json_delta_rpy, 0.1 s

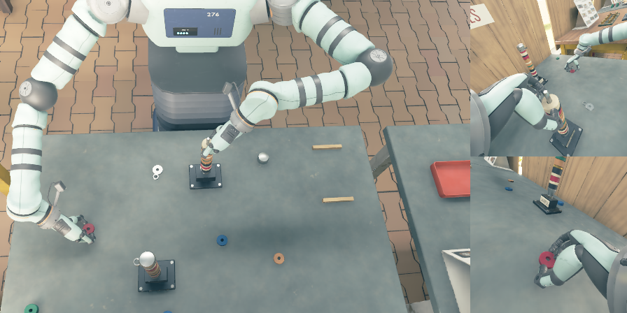R 576 -333 -2, -24 40 -88, 86 51 0, 18, tips 14 17 90, 14 59 91, 5 37 63. L 433 3 220, -23 -41 -88, -87 50 0, 19, tips 14 -17 91, 14 -60 92, 5 -38 53. Base. Camera 899 -55 1142, -42 13 -90, 9 99 10

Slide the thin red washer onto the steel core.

{"right": {"grip": 0.02, "thumb": {"thumb_x": 0.1, "thumb_y": 7.4, "thumb_z": -2.0}, "index": {"index_x": 1.0, "index_y": -7.2, "index_z": -3.0}, "middle": {"middle_x": 0.0, "middle_y": 0.1, "middle_z": -2.2}}, "left": {"position": {"x": 5.6, "y": 11.2, "z": 2.8}, "rotation": {"roll": 0.1, "pitch": 0.0, "yaw": -0.5}, "grip": 0.32, "thumb": {"thumb_x": -1.1, "thumb_y": 4.6, "thumb_z": 0.1}, "index": {"index_x": 0.0, "index_y": -5.3, "index_z": 0.0}, "middle": {"middle_x": 0.0, "middle_y": 0.0, "middle_z": 1.1}}}
